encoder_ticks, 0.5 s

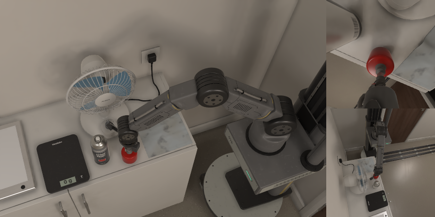R joints 19 49 4 87 -4 45 32, 581 -150 49, 0 0 -100, -72 -70 0, 0. Torso joints 489. Base. Camera 748 494 1498, -22 -47 -86, -93 36 4
2260,2601,2089,3037,2004,2557,2417,0,489,0,0,2048

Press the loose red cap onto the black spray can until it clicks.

2261,2536,2090,3031,2011,2629,2412,0,489,0,0,2048
